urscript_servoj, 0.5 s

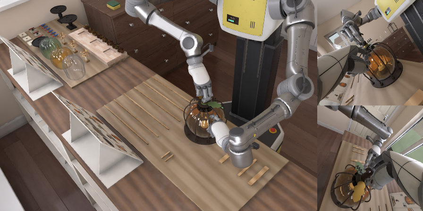R joints 90 41 -93 119 54 -47 60, 561 72 1000, -1 -1 -100, 59 81 -1, 17, tips 16 33 134, 26 68 135, 7 65 135, -11 46 60. L joints 54 34 -35 50 127 -103 -94, 626 168 890, -28 -52 -81, 38 71 -59, 0, tips 27 -85 102, 31 -118 131, 5 -44 71, -11 -41 63. Torso joints 737. Base. Camera 1386 620 1903, -51 -51 -69, -63 77 -10
servoj([1.5774, 0.7169, -1.6157, 2.0843, 0.9457, -0.8183, 1.0464]) # right
rq_move(213) # right
set_thumb([0.016, 0.033, 0.134]) # right
set_index([0.026, 0.068, 0.135]) # right
set_middle([0.007, 0.065, 0.135]) # right
set_ring([-0.011, 0.046, 0.060]) # right
servoj([0.9468, 0.5936, -0.6170, 0.8763, 2.2147, -1.7979, -1.6365]) # left
rq_move(255) # left
set_thumb([0.027, -0.085, 0.102]) # left
set_index([0.031, -0.118, 0.131]) # left
set_middle([0.005, -0.044, 0.071]) # left
set_ring([-0.011, -0.041, 0.063]) # left
set_torso([0.737])
set_base([0.000, 0.000, 0.0000])

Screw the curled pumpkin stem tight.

servoj([1.5484, 0.5312, -1.5488, 2.1056, 0.8362, -1.5059, 1.9119]) # right
rq_move(249) # right
set_thumb([0.018, 0.063, 0.122]) # right
set_index([0.023, 0.053, 0.130]) # right
set_middle([0.006, 0.053, 0.129]) # right
servoj([0.9435, 0.5943, -0.6270, 0.8891, 2.1960, -1.7806, -1.6391]) # left
set_thumb([0.027, -0.085, 0.103]) # left
set_index([0.029, -0.103, 0.135]) # left
set_middle([0.006, -0.043, 0.069]) # left
set_base([0.000, 0.000, -0.0005])
